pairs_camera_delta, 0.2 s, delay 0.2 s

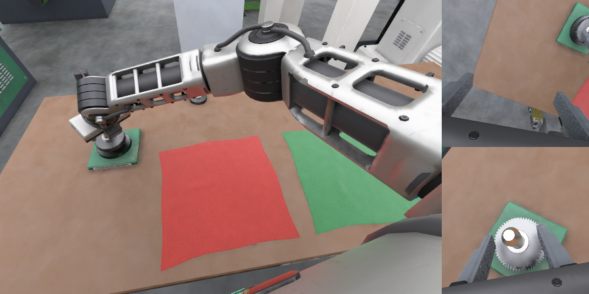R -304 -46 536, -45 18 87, 65 -60 46, 58. L -462 -37 257, 0 61 79, 95 -26 20, 110. Base. Head -19 52. Camera 1332, 0 -61 -79

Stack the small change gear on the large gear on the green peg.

R: position x=+9 y=-66 z=-72 rotation rx=-0.4 ry=+0.2 rz=+0.4 grip=+3 | L: position x=+0 y=+0 z=+0 | base forward=+0 left=+0 turn_left=+0.0 | head pan=+0.1 tilt=+0.0
